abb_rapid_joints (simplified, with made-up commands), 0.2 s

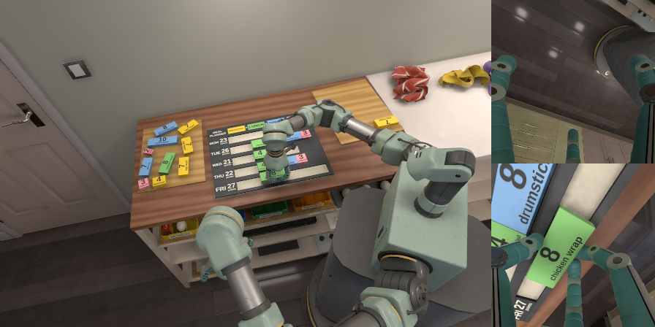R joints 84 29 -70 100 -140 135 77, 490 -120 49, -3 4 -100, -55 83 5, 32, tips 0 -48 146, 11 7 147, -8 7 146. L joints 139 51 -107 91 -116 145 -107, 424 336 289, 0 0 -100, 0 -100 0, 142, tips 0 82 147, 71 -41 147, -71 -41 147. Torso joints 261. Base. Camera 236 520 1041, 32 -53 -79, -91 -40 -10
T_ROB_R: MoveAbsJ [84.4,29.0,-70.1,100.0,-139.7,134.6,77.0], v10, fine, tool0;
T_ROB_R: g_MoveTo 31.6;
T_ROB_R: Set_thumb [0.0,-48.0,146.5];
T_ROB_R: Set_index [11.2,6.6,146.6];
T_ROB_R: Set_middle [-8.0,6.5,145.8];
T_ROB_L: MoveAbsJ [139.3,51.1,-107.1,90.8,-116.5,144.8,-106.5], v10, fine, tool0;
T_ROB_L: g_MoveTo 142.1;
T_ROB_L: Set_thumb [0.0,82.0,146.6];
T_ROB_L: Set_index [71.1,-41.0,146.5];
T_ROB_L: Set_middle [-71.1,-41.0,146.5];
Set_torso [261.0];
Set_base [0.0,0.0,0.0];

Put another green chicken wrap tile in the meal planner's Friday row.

T_ROB_R: MoveAbsJ [83.6,28.9,-70.6,100.5,-140.5,134.0,77.7], v50, fine, tool0;
T_ROB_R: g_MoveTo 16.8;
T_ROB_R: Set_thumb [0.0,-33.8,144.4];
T_ROB_R: Set_index [7.4,-1.0,143.3];
T_ROB_R: Set_middle [-3.9,-0.6,142.9];
Set_base [0.0,0.1,0.0];
